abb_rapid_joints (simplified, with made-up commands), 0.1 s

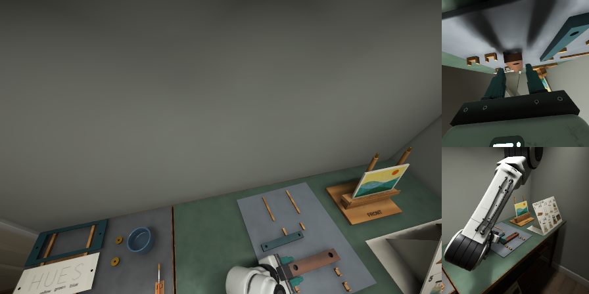R joints -112 49 140 118 101 46 -113, 595 -37 60, 21 -78 -59, 96 26 0, 43. Torso joints 600. Base. Camera 522 196 721, 68 0 -73, 1 -100 0
MoveAbsJ [-112.1,48.7,139.6,118.3,100.8,45.7,-112.5], v10, fine, tool0;
g_MoveTo 43.4;
Set_torso [600.4];
Set_base [0.0,0.0,0.0];

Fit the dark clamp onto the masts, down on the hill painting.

MoveAbsJ [-111.9,48.4,139.7,117.8,100.9,45.5,-112.3], v20, fine, tool0;
Set_base [0.0,0.1,0.0];
